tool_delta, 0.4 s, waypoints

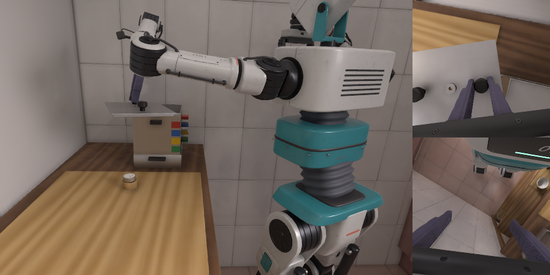R 348 68 1094, 0 100 0, -89 0 -46, 128. L -249 162 939, -22 97 -13, -41 3 91, 29. Base. Camera 460, 1 30 95, 100 -4 0

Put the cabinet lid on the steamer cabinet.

R500500500500500500500 L418617464494502524471 B500500500
